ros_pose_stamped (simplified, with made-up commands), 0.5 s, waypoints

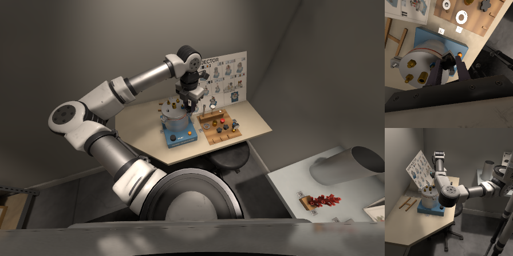R 665 4 187, 0 0 -100, -62 -78 0, 30. Base. Head -1 55. Camera 242 -1 623, 57 -1 -82, -2 -100 0
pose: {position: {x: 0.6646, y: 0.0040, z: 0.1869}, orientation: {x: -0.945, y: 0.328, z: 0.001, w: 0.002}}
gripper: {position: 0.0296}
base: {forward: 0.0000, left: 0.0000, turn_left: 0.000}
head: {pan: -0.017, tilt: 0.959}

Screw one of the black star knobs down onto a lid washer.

pose: {position: {x: 0.6646, y: 0.0034, z: 0.1879}, orientation: {x: -0.980, y: 0.199, z: 0.001, w: 0.002}}
gripper: {position: 0.0446}
base: {forward: 0.0001, left: -0.0001, turn_left: 0.000}
head: {pan: -0.018, tilt: 0.959}
